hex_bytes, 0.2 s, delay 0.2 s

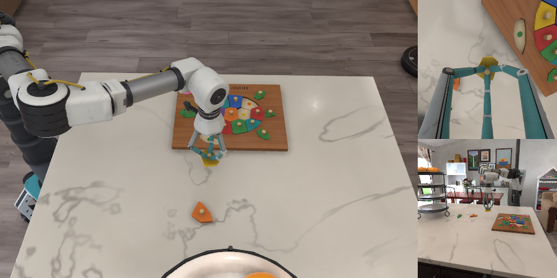R -3 917 623, -1 100 0, 95 1 33, 8, tips 0 -10 198, 8 5 199, -9 5 198. Base. Camera 1013, 0 80 60, 100 0 0

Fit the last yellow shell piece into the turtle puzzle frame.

800800800800800800E98800800800800800800800800800775704924
